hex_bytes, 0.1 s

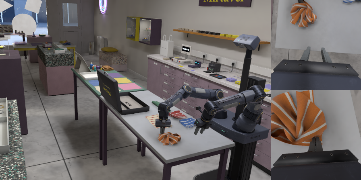R 236 910 1782, 0 100 0, -100 0 -1, 2. L 455 782 1584, -17 93 34, 90 0 43, 38. Base. Camera 1774, 1 30 95, 100 -4 0

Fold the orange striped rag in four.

8087CA73D800800800F8F800800800800800800A6D800800800
